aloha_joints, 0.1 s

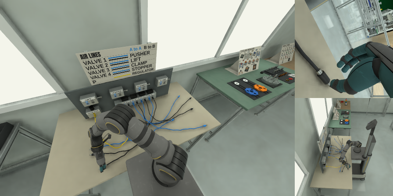R joints -38 49 8 97 36 66 -171, 231 333 48, -13 30 -94, -99 -11 10, 24, tips 13 21 105, 20 57 105, 6 58 105. Torso joints 586. Base. Camera 13 128 759, 64 -28 -72, -40 -92 0
[-0.672, 0.851, 0.138, 1.688, 0.622, 1.160, -2.980, 0.30, 0.013, 0.021, 0.105, 0.020, 0.057, 0.105, 0.006, 0.058, 0.105, 0.586, 0.000, 0.000, 0.000]

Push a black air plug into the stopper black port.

[-0.654, 0.868, 0.160, 1.685, 0.607, 1.140, -2.977, 0.30, 0.013, 0.021, 0.104, 0.020, 0.057, 0.105, 0.006, 0.058, 0.105, 0.586, 0.000, 0.000, 0.000]
